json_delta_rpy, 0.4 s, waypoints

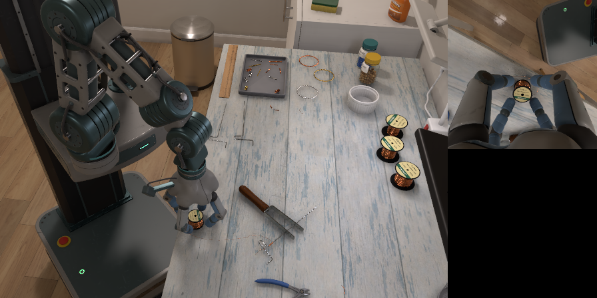R 450 71 29, 0 0 -100, -49 87 0, 50, tips 0 -35 157, 35 0 157, 0 35 157, -35 0 157. Camera 980 -259 869, -56 44 -71, 61 79 1

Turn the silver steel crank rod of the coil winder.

{"arm": {"position": {"x": 5.1, "y": 0.6, "z": 37.0}, "rotation": {"roll": -0.3, "pitch": -0.1, "yaw": 0.0}, "grip": 0.32, "thumb": {"thumb_x": 0.0, "thumb_y": -0.1, "thumb_z": 0.0}, "index": {"index_x": 0.3, "index_y": 0.0, "index_z": -0.1}, "middle": {"middle_x": 0.0, "middle_y": 0.3, "middle_z": -0.1}, "ring": {"ring_x": 0.0, "ring_y": 0.0, "ring_z": -0.1}}}
